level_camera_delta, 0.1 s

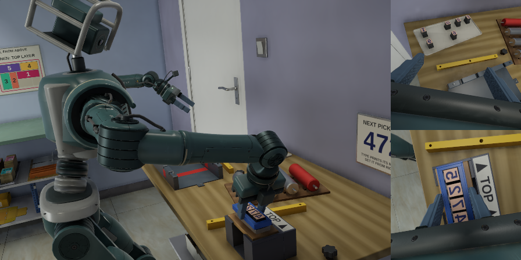R 96 441 800, -16 89 42, 94 0 35, 45. L -58 325 1552, 76 64 -12, -16 0 -99, 110. Base. Camera 1353, -3 27 96, 100 10 0

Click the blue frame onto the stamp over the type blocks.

R501503501500499499490 B500500500
